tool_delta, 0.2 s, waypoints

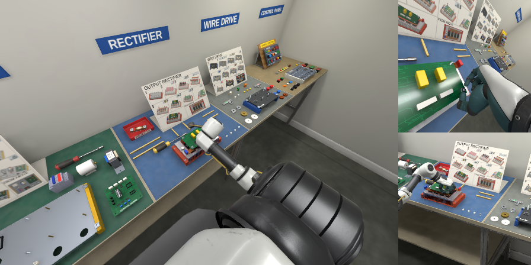R 70 618 537, 3 100 8, 20 -8 98, 10, tips 18 28 106, 18 62 108, 6 45 63, -10 42 56, -22 42 51. Base. Head -40 48. Camera 699, 0 74 67, 100 0 0

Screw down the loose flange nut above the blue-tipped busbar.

R501501499499506444498t500502500i500501500m500499504r500499502l500499501 B500500500
